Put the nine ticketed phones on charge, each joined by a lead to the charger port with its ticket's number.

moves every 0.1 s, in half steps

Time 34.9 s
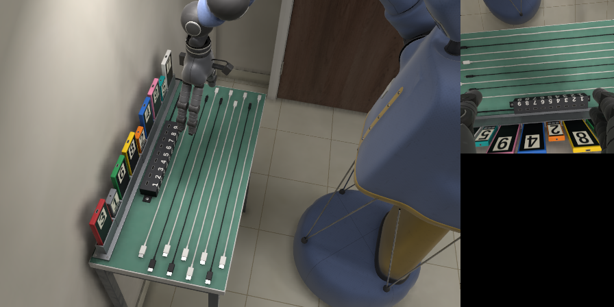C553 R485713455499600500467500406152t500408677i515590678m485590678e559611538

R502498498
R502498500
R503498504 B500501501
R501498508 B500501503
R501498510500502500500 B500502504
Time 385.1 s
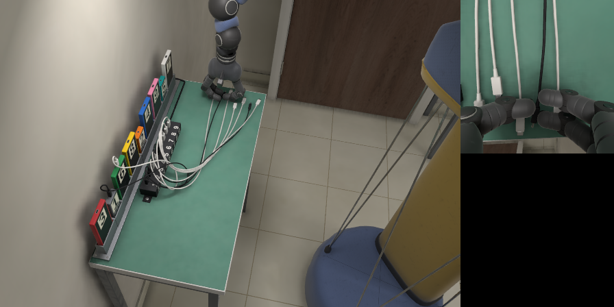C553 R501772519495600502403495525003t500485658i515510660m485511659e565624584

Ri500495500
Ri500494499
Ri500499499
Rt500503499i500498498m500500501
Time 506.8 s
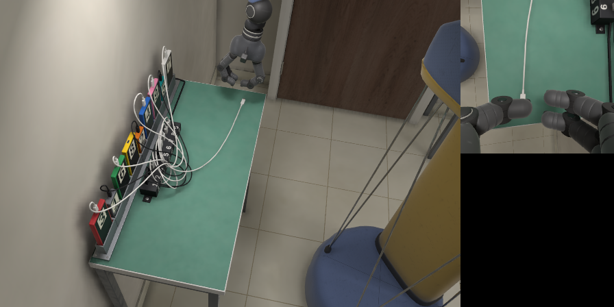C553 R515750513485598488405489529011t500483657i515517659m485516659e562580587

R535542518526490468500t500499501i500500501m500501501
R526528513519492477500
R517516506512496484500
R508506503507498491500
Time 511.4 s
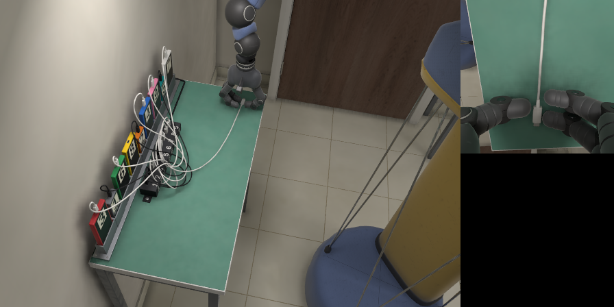C553 R518772511500600501404500529015t500481658i515518660m485518660e565621585

hold
hold
Rt500504500i500496500m500496500
Rt500505500i500495500m500495500
Ri500495500m500495500
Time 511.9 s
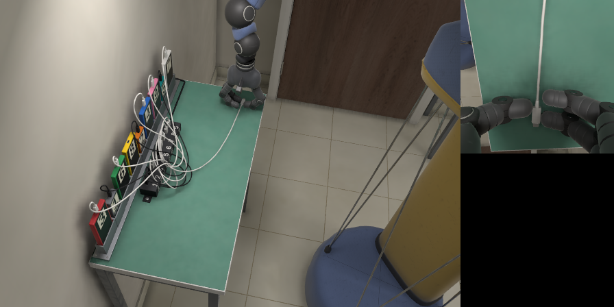C553 R518772511500600501404499529009t500484658i515514660m485515660e565621585

Rt500504500i500496500m500495500
Rt500498500i500496500m500501500
Ri500496500
Ri500495500
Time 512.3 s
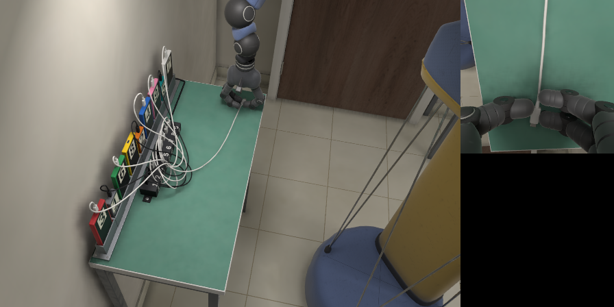C553 R518772511500600501404500529006t500484658i515510659m485513659e565622585

hold
Ri500496501
Ri500496501
Ri500496501
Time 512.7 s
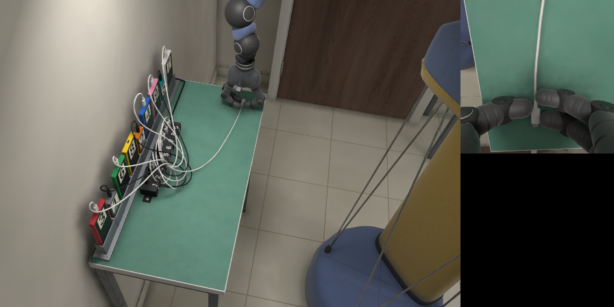C553 R518772511500600501404500529005t500483658i515506660m485514659e565621585

Rt500502500i500500499m500499500
Rt500504499i500500499m500498500
hold
hold
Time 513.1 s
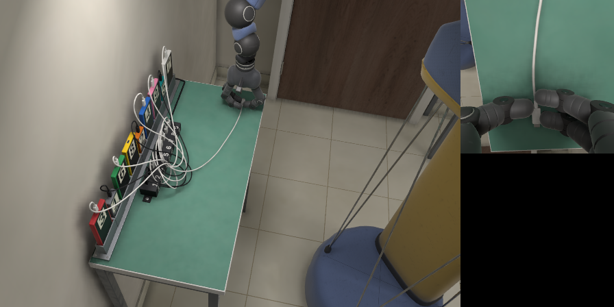C553 R518772511500600501404500529003t500484658i515506659m485514659e565622585

hold
R504500499
R504492499
R504484499
R504478499i500498499m500497499
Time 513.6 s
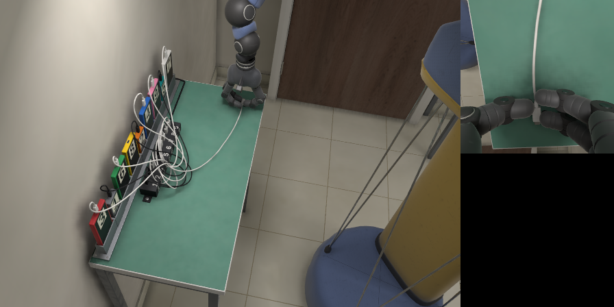C553 R518771511500600501404500529003t500485658i515506659m485514660e565621585

R502474498t500503499
R502470498t500502499
R502468498i500498500
R502476500
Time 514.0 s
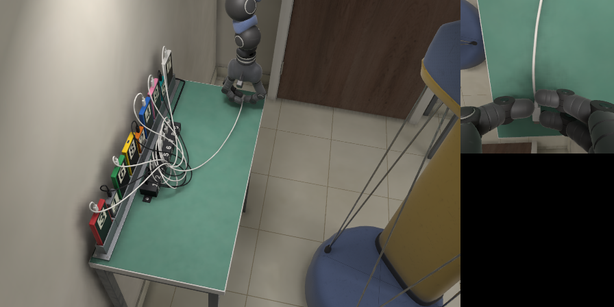C553 R518765511500600501404500529003t500485658i515506660m485514660e564616585

R502484500t500503499
Ri500498499
R502494498m500497499
hold
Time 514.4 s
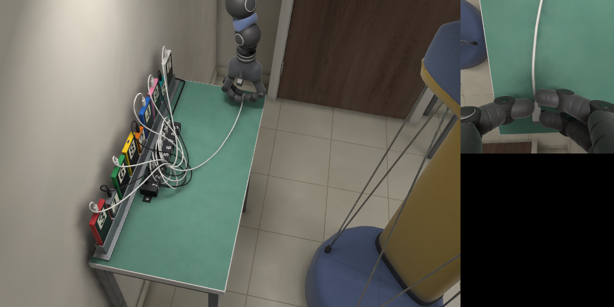C553 R518764511500600501404500529002t500485659i515506660m485514660e564614586

Ri500497499
R504494497
R501478496
R497460490498500502500t500504498m500497499
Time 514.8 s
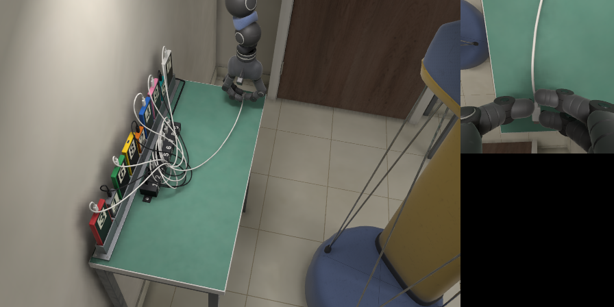C553 R518762510500600500404500529002t500485659i515505660m485513660e564613586

R481440478490504515500
R467426464478510529500i500497498
R456422453470514536500t500505498i500496498m500496498
R451426450467514541500m500495498e496380499
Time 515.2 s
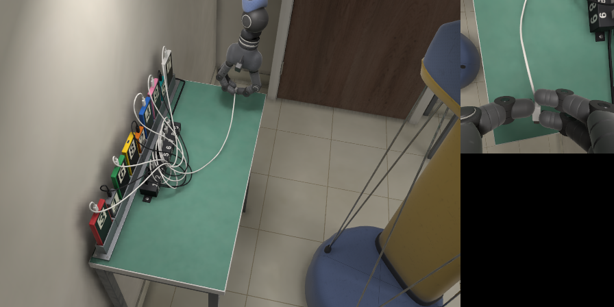C553 R510748502480597487408486537002t500485659i515505660m485513660e562592587

R444428445465518541500t500506497
R431422434465526539500i500495497
R424418425466532535500m500495497
R421418420466534533500t500507496
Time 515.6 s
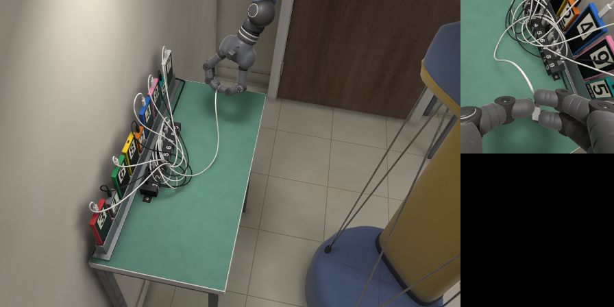C553 R494732489452584473423474558001t500485659i515505660m485513660e562582587

R418418416466534533500
R420420416468534532500m500495498
R425428417470534532500
R435450424473530528500
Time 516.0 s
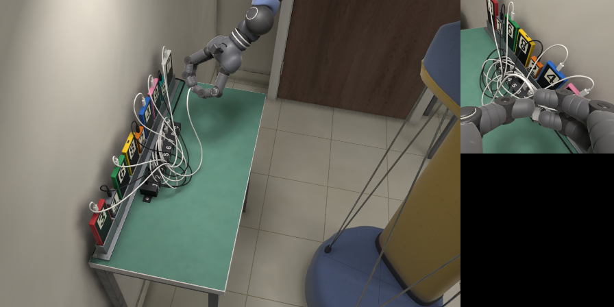C553 R477716472430565471444475579001t500485659i515505660m485513660e563594587

R444470429477528525500
R449482432481526523500e514658482
R457492435483524520500e518668471
R462500442484522518500e519664461
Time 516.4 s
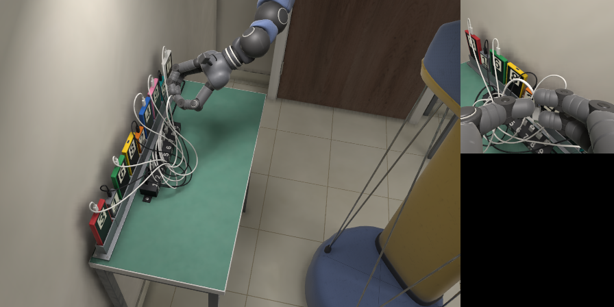C553 R467713459418552477462480590001t500485659i515505660m485513660e564623584

R464502444486522518500e518662449
R464500442486522518500e516662435
R464502444486520518500
R466504442486520518500
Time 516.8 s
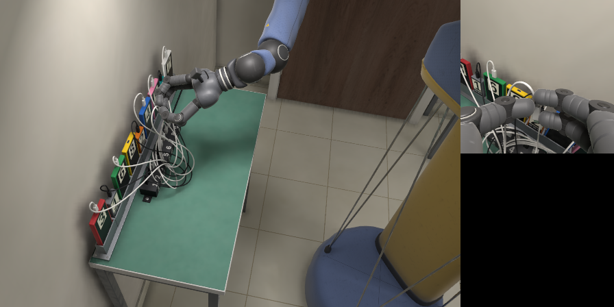C553 R458714448410540484477486596001t500485659i515505660m485513660e567655571

R466504444486522516500
R466502444486522516500
R461508447486524516500
R454518456486526518500e502616375
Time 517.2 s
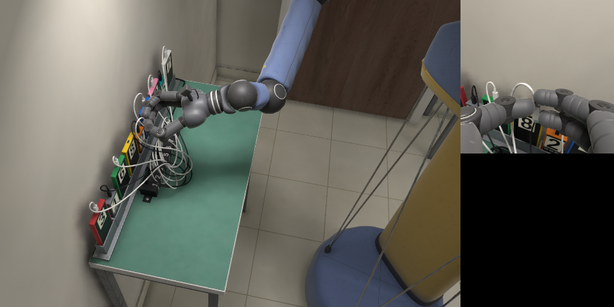C553 R449715438405530495493495600001t500485659i515505660m485513660e569683550

R451526464486528518500e499602371
R455530480488526516500e500576391
R465530493489524511500e501556413
R476522501493516507500
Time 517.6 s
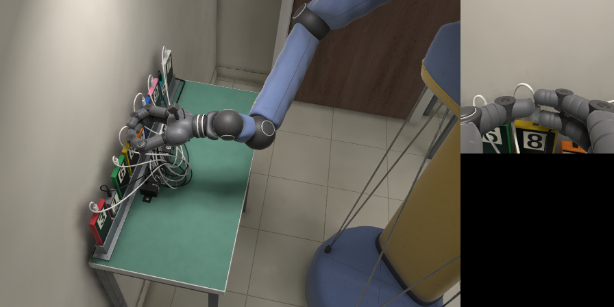C553 R440721435403521509510503599001t500485659i515505660m485513660e569699529

R486512502495510505500
R494504501498506502500
hold
hold
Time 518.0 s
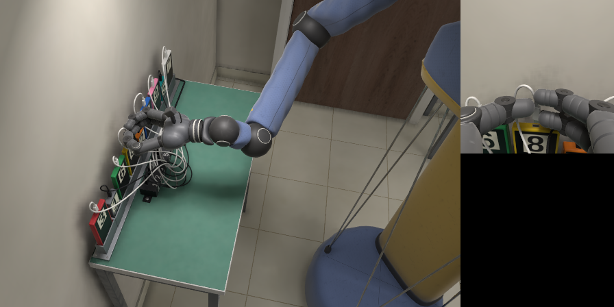C553 R439722435403520512513505599001t500485659i515505660m485513660e569702524

hold
R504496499
hold
R504494499
R504494499
hold
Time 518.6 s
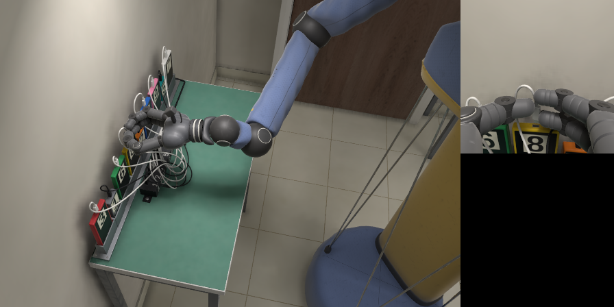C553 R439722435403520512513505599001t500485659i515505660m485513660e569702524

hold
hold
R502500500491498495500
R500506502483496492500
R501508504481496494500
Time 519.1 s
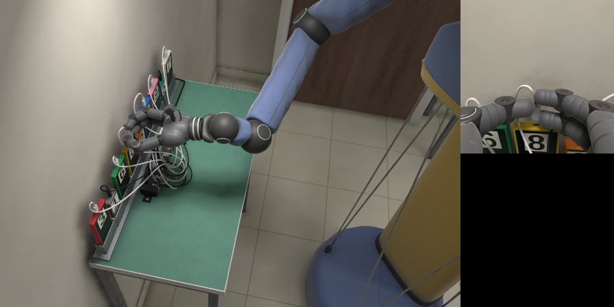C553 R438723435403523510512510599001t500485659i515505660m485513660e569701526

R502506502484496500500
R502502500490498501500
hold
hold
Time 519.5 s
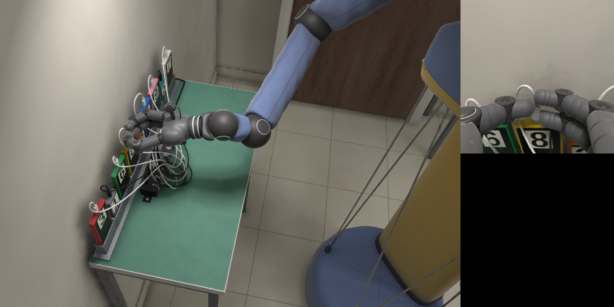C553 R438724436403524507511518598001t500485659i515505660m485513660e570700529

hold
R502496498
R500498498
R500500498
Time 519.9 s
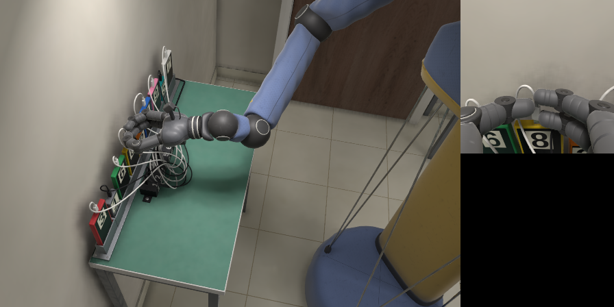C553 R438725436403524507511517598001t500485659i515505660m485513660e570700529

R500502498
R500500500502500500500e493494505
R500502500504500499500e490492503
R498502500510500499500
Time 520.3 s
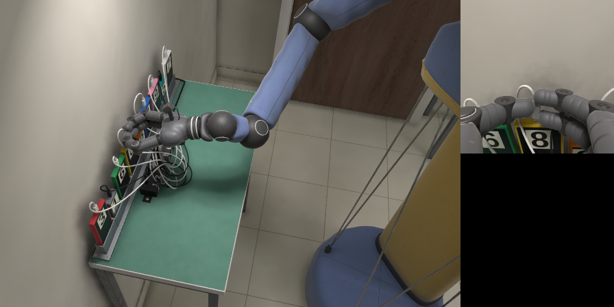C553 R437725436403524507511516598001t500485659i515504660m485513660e569699529

R498502498512500498500
R498502498
R500502500504500499500
R502502500
